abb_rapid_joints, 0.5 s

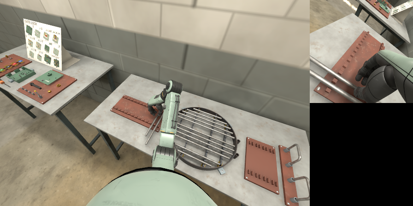R joints 14 29 90 29 -109 -61, 639 -47 66, -9 -13 -99, 51 85 -15, 15, tips 19 39 149, 30 74 150, 8 73 150, -13 48 80. Torso joints 616. Head -3 49. Camera 109 -4 774, 66 -4 -75, -6 -100 0
MoveAbsJ [14.0,29.5,90.2,28.7,-108.8,-61.0], vmax, fine, tool0;
g_MoveTo 14.8;
Set_thumb [19.3,39.4,149.0];
Set_index [30.4,73.5,150.0];
Set_middle [8.0,73.1,149.5];
Set_ring [-13.5,48.2,79.6];
Set_torso [616.4];
Set_head [-3.2,48.7];

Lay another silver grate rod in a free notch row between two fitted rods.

MoveAbsJ [13.9,28.9,89.2,28.5,-107.3,-62.3], vmax, fine, tool0;
g_MoveTo 14.3;
Set_thumb [19.4,39.4,149.0];
Set_index [30.5,73.1,149.2];
Set_middle [7.9,72.9,149.6];
Set_ring [-13.7,48.9,78.9];
